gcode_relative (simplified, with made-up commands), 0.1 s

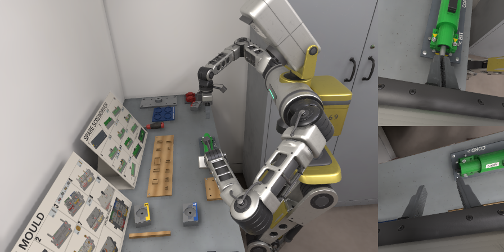R 352 -287 132, 0 0 -100, -9 100 0, 55. L 336 -4 34, 6 -69 -72, -100 -9 0, 5. Base. Camera 331 850 758, 9 -85 -52, -100 -6 -7

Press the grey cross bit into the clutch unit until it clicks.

T2 G91 G1 X0.0 Y0.0 Z0.0 A0.0 B0.0 C0.0 S0.3
